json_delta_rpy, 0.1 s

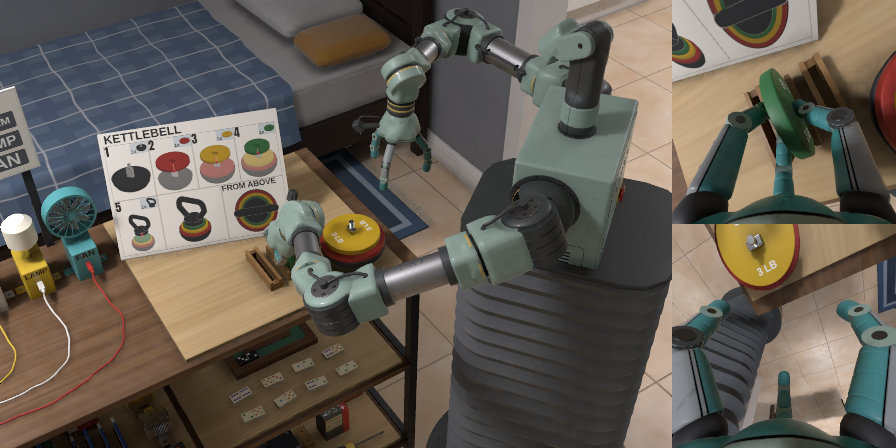R 419 -112 1038, 5 6 -100, 1 -100 -6, 127, tips 0 -72 147, 62 36 147, -62 36 147. L 629 83 895, 48 -39 -79, -60 -80 3, 11, tips 0 18 147, 8 -6 148, -11 -7 147. Base. Camera -119 1348 2202, 33 -69 -65, -92 -40 -4

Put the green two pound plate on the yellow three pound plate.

{"right": {"grip": 0.90}, "left": {"grip": 0.05, "middle": {"middle_x": 1.1, "middle_y": 0.6, "middle_z": 0.2}}}
